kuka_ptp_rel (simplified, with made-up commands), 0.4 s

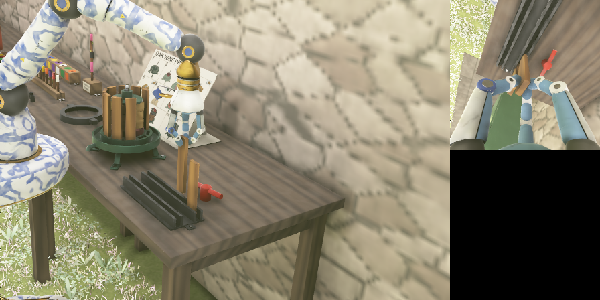R joints 52 28 10 85 -5 67 -42, 414 -354 210, 0 1 -100, 100 0 0, 5, tips 0 -15 145, 5 7 142, -5 7 142. Torso joints 537. Base. Camera -359 -1486 764, 58 72 -39, 80 -60 8

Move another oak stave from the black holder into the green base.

PTP_REL {A1 -1.89, A2 -4.10, A3 4.97, A4 4.15, A5 -1.38, A6 0.75, A7 -12.57}
GRIP(28.8)
